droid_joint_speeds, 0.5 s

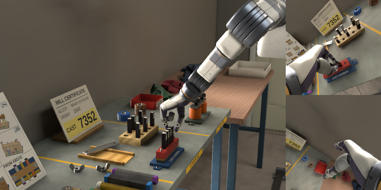R joints 119 11 -89 70 -97 87 -121, 625 8 1422, 0 0 -100, 100 0 0, 96, tips 15 -12 123, 21 106 124, 4 106 125, -13 107 122, -28 104 102. L joints 37 91 -86 128 4 -38 88, 365 373 954, 3 0 -100, -100 -3 -3, 8, tips 15 -31 125, 15 -64 126, 7 -44 67, -10 -42 60, -22 -40 54. Torso joints 858. Camera -110 1696 1460, 39 -88 -27, -91 -40 0

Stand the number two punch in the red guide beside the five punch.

[0.00, 0.00, 0.00, 0.00, 0.00, 0.00, 0.00, 0.00, 0.000, 0.000, 0.000, 0.000, 0.000, 0.000, 0.000, 0.000, 0.000, 0.000, 0.000, 0.000, 0.000, 0.000, 0.000, 0.03, 0.49, 0.32, 0.08, 0.76, 0.34, -0.58, 0.82, 0.000, 0.021, 0.000, 0.001, -0.021, 0.000, 0.000, 0.000, 0.003, 0.000, -0.001, 0.004, -0.001, 0.000, 0.004, 0.000]
